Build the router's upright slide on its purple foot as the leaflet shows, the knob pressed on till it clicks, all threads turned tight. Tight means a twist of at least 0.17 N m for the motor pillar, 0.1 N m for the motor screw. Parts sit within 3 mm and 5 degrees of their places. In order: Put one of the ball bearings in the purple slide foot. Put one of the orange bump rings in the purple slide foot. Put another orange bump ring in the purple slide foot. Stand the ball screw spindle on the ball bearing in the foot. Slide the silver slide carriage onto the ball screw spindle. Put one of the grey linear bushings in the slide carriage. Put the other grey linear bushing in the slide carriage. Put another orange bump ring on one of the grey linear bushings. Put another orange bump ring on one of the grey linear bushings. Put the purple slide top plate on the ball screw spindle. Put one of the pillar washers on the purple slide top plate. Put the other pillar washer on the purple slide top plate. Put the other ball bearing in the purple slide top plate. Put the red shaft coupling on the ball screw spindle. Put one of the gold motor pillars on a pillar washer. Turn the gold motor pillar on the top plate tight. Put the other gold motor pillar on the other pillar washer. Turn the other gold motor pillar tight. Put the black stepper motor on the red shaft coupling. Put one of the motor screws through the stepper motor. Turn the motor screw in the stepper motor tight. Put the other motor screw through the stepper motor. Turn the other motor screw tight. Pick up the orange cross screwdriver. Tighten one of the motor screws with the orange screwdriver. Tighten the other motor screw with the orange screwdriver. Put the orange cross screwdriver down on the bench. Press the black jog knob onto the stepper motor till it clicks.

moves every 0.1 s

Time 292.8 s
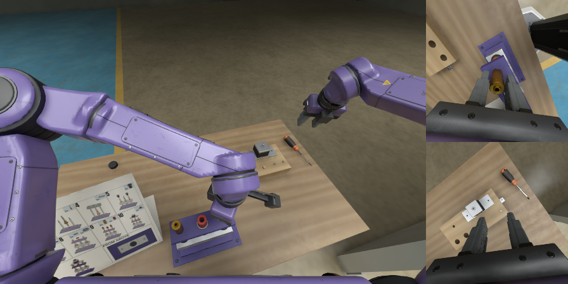C550 R586600358506594534598500483038e623543266 L511616287500600500469500405031e432539301 E500550

L500500500500422500500
L499500500501422500500
L499500500500422500500
L500500499500422500500e500499499
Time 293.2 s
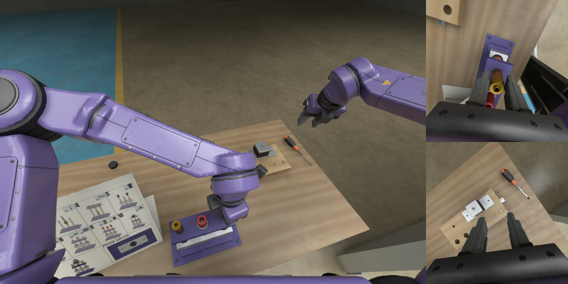C550 R586600358506594534598500483038e623543266 L511616287500600500547500412031e432539301 E500550

L500500500500422500500
L500500500500422500500
L500500500500422500500
L500500500500422500500
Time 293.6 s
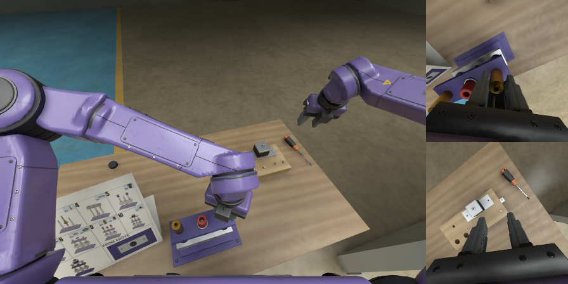C550 R586600358506594534598500483038e623542266 L511616287500600500596500473031e432539301 E500550

L500500500500423500500
L499500500500423500500
L499500500500422500500
L499500499500422500500
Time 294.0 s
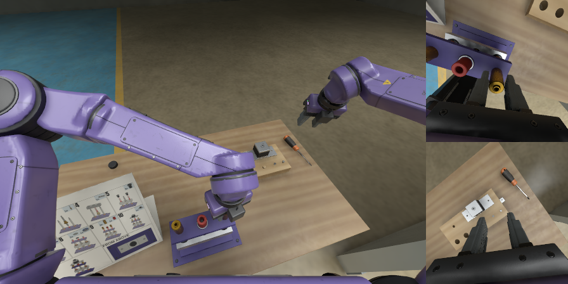C550 R586600358506594534598500483038e623542266 L511616287500600500586500550031e431540301 E500550

L500500499500424500500
L500500500500433500500e502498499
L500500500500443500500
L500500500500452500500e500502501
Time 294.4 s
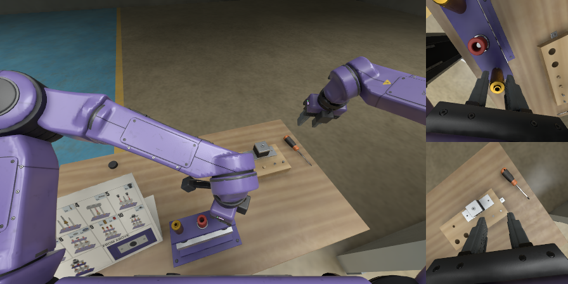C550 R586600358506594534598500483038e623542266 L511616287500600500531500595031e431540301 E500550

L500500500500460500500e497523511
L500500500500472500500e497528513
hold
hold
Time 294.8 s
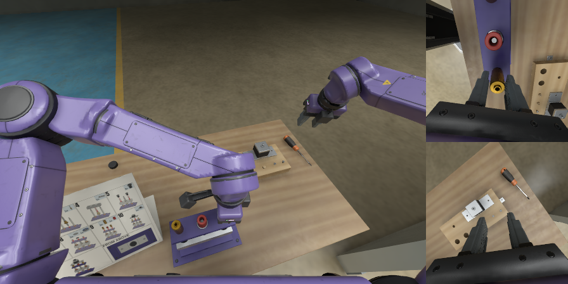C550 R586600358506594534598500483038e623543266 L511616287500600500496500600031e431546304 E500550

L500500500500498500487
hold
hold
hold
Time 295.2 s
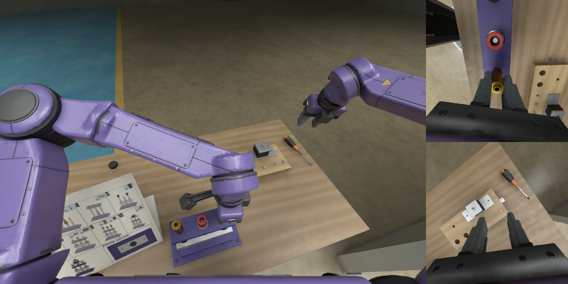C550 R586600358506594534598500483038e623543266 L511616287500600500494500600022e430547305 E500550

L500500500500507500500
L500500500500528500494
L500500500500550500500
L500500500500568500500
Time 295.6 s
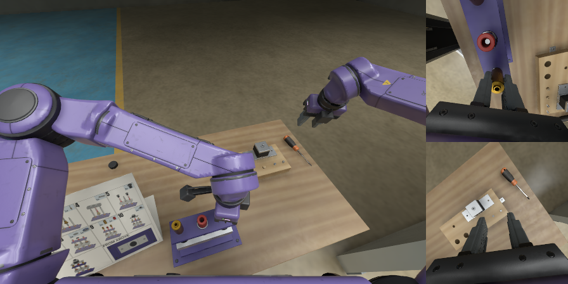C550 R586600358506594534598500483038e623543266 L511616287500600500523500597022e431546304 E500550

L500500500500576500500
L500500500500579500500
L500500500500580500500
L500500500500581500500
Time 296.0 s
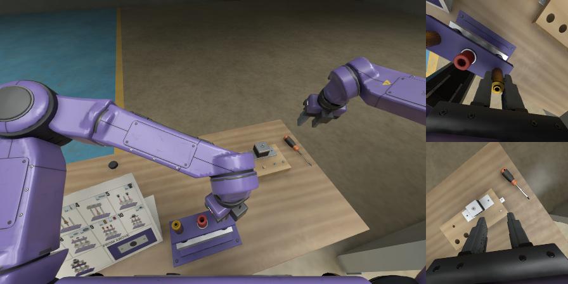C550 R586600358506594534598500483038e623543266 L511617287500600500586500551022e431545304 E500550

L500500500500581500500
L500500500500581500500
L500500500500581500500
L500500500500581500500
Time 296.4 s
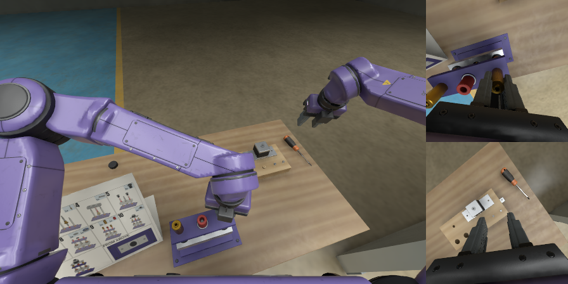C550 R586600358506594534598500483038e624543266 L511617287500600500595500470022e431543303 E500550

L500500500500581500500
L501500500500580500500
L501500500500580500500
L501500500500581500500
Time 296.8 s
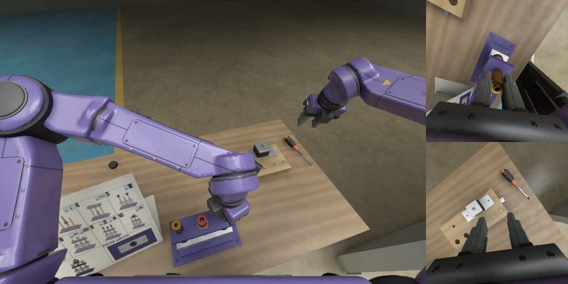C550 R586600358506594534598500483038e624543266 L511617287500600500543500410022e431542303 E500550

L501500500500581500500
L501500500500581500500
L501500500500581500500
L501500500500581500500
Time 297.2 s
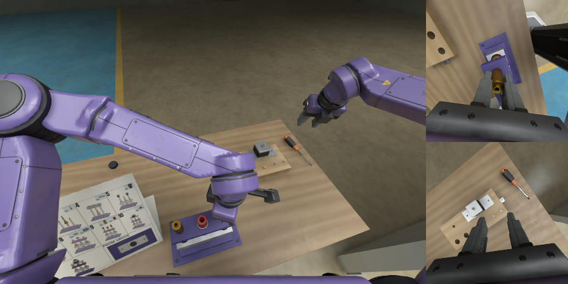C550 R586600358506594534598500483038e624543266 L511617287500600500461500408022e432541302 E500550

L501500499500581500500
L501500499500581500500
L501500499500581500500
L501500499499581500500
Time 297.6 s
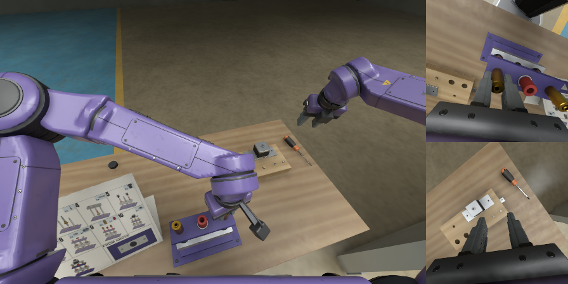C550 R586600358506594534598500483038e624542266 L511617287500600500406500467022e432541302 E500550

L501500499499581500500
L500500499500580500500
L500500499500580500500
L500500499500581500500
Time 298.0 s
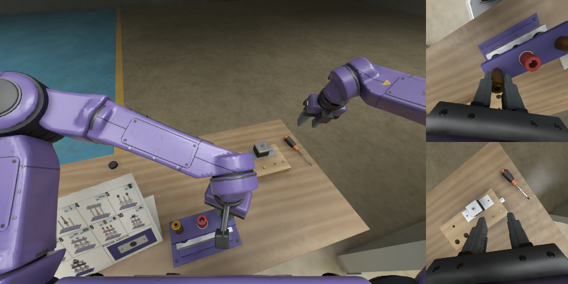C550 R586600358506594534598500483038e623542266 L511617287500600500412500547022e431540301 E500550

L500500499500574500500
L500500499500553500500
L500500499500531500500
hold
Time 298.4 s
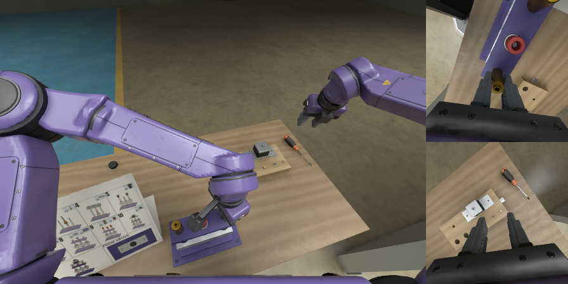C550 R586600358506594534598500483038e623543266 L511617287500600500449500586022e431540301 E500550

hold
hold
hold
L500500499500500500510
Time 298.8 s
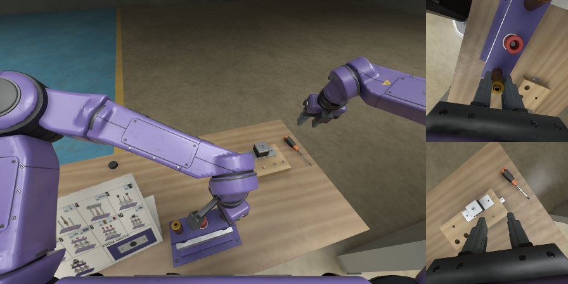C550 R586600358506594534598500483038e623542266 L511617287500600500452500588022e431540301 E500550

L500500499500500500509
hold
hold
L500500500500493500500
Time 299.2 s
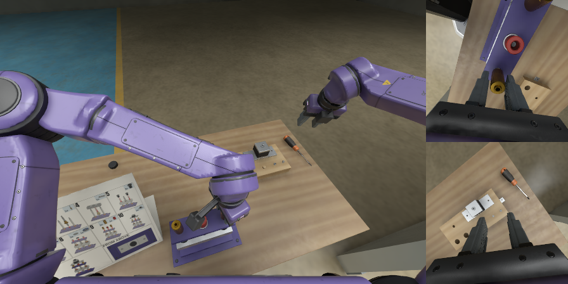C550 R586600358506594534598500483038e623543266 L511617286500600500452500588031e431540302 E500550

L500500501500472500500
L500500500500449500500
L500500500500432500500
L500500500500424500500e500499499
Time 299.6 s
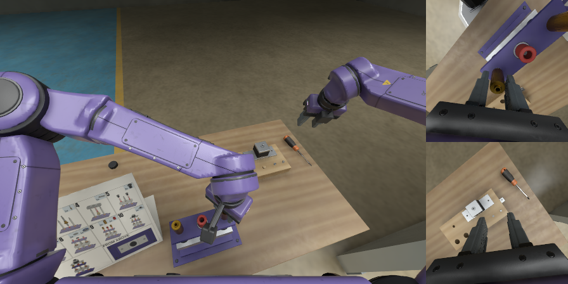C550 R586600358506594534598500483038e623543266 L511617287500600500417500555031e432540302 E500550

L500500500500421500500
L500500500500420500500
L500500500500420500500
L499500500500419500500
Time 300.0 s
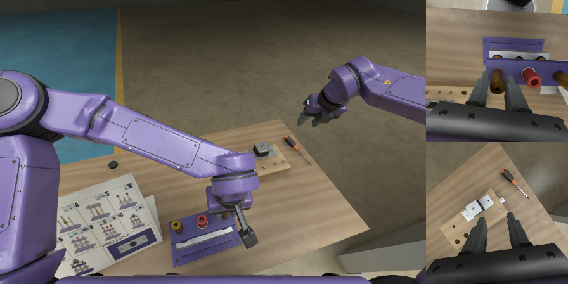C550 R586600358506594534598500483038e623542266 L511617287500600500403500477031e432540302 E500550

L499500500500419500500
L499500500500419500500
L500499500500420500500
L500499500501420500500
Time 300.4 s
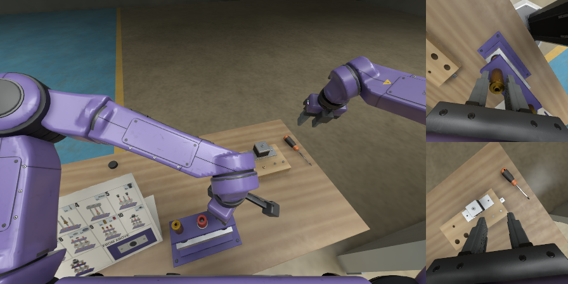C550 R586600358506594534598500483038e623542266 L511617287500600500452500412031e431541302 E500550

L500499500501420500500
L500500500501419500500
L500500499500419500500
L500500500500419499500
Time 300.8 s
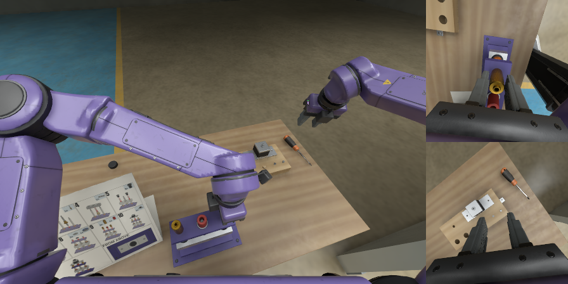C550 R586600358506594534598500483038e623542266 L511616287500600500533500405031e431542302 E500550

L500500500500419499500
L500500500500419500500
L500500500500420500500e501501501
L500500500500420500500
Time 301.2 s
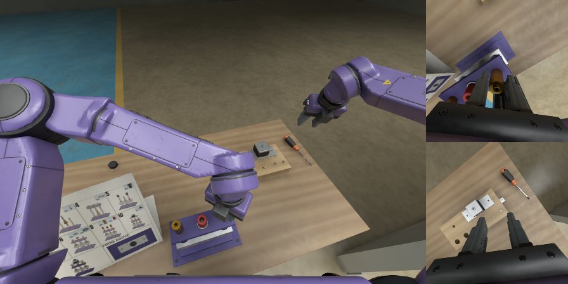C550 R586600358506594534598500483038e623542266 L511616287500600500587500451031e431543303 E500550

L500500500500420500500
L500500499500419500500
L499500499500419500500
L499500500500419500500
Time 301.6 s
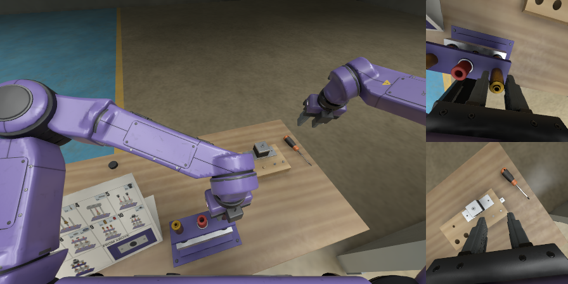C550 R586600358506594534598500483038e623543266 L511617287500600500591500541031e431544303 E500550

L500500500500419500500
L500500500500419500500
L500500500500420500500
L500500500500427500500
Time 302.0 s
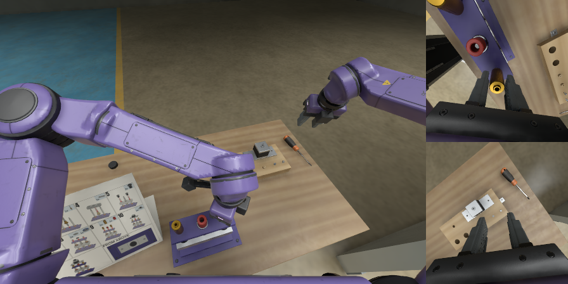C550 R586600358506594534598500483038e623543266 L511617287500600500531500595031e430546304 E500550

L500500500500447500500
hold
hold
L500500499500496500487
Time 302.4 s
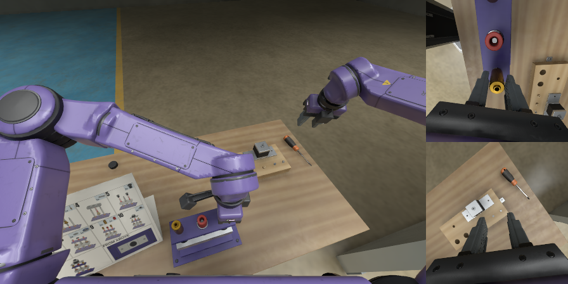C550 R586600358506594534598500483038e623543266 L511617287500600500495500600031e431547305 E500550

hold
hold
hold
L500500500500507500500
L500500500500527500492
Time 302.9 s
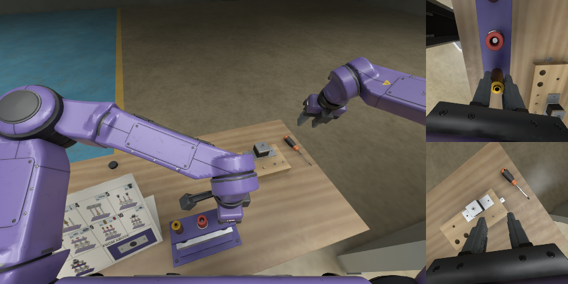C550 R586600358506594534598500483038e623543266 L511617287500600500496500600024e431547305 E500550

L500500500500550500500
L500500500500568500500
L500500500500576500500
L500500500500579500500
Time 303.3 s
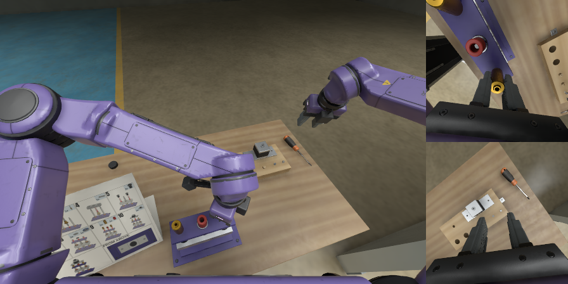C550 R586600358506594534598500483038e623543266 L511617287500600500550500586024e431546304 E500550

L500500500500580501500
L500500500500580501500
L500500500500581501500
L500500500500581500500
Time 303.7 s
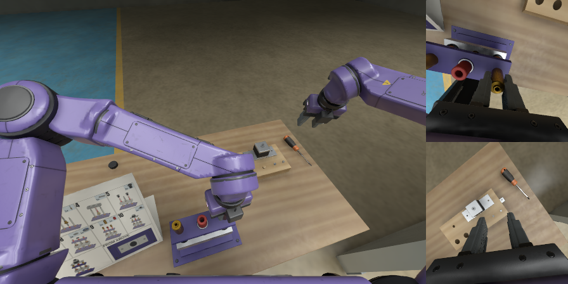C550 R586600358506594534598500483038e623543266 L511617287500600500598500522024e431545304 E500550

L500500500500581500500
L500500500500581500500
L500500500500581500500
L501500500500581500500
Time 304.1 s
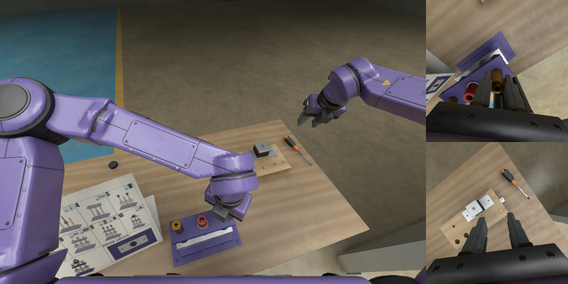C550 R586600358506594534598500483038e623543266 L511617287500600500581500442024e431543303 E500550

L501500500500580500500
L501500500500580500500
L501500500500581500500
L501500500500581500500
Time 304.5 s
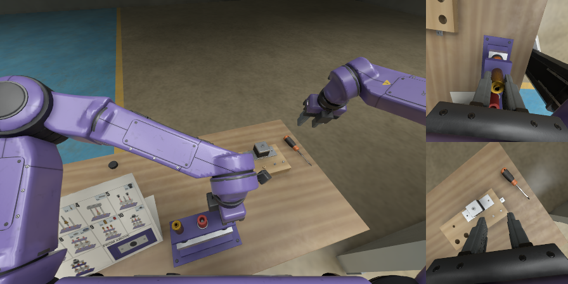C550 R586600358506594534598500483038e624543266 L511617287500600500512500401024e431542303 E500550

L501500500500581500500
L501500500500581500500
L501500499500581500500
L501500499500581500500
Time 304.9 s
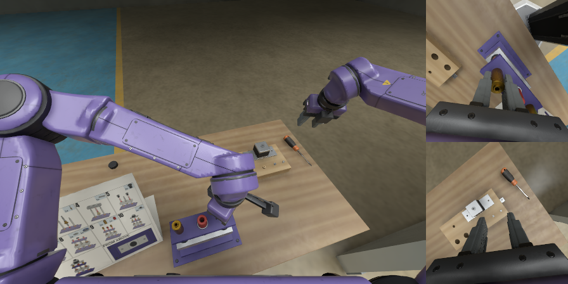C550 R586600358506594534598500483038e624543266 L511617287500600500435500424024e431541302 E500550

L501500499500581500500
L501500499500581500500
L501500499500581500500
L500500499500580500500
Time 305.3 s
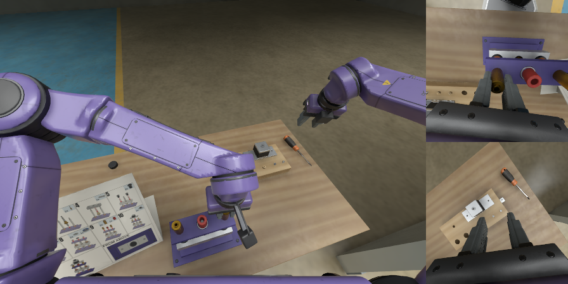C550 R586600358506594534598500483038e623543266 L511617287500600500400500498024e432541302 E500550

L500500499500580500500
L500500499500581500500
L500500499500574500500
L500500499500553500500
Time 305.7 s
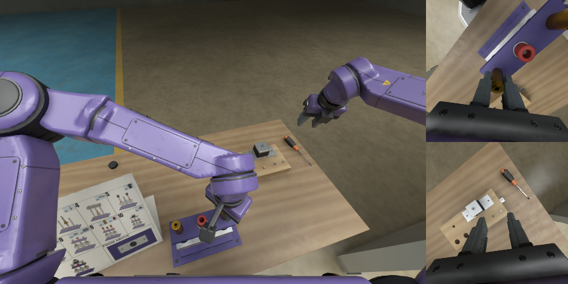C550 R586600358506594534598500483038e623543266 L511617287500600500430500572024e431540301 E500550

L500500499500531500500
hold
hold
hold
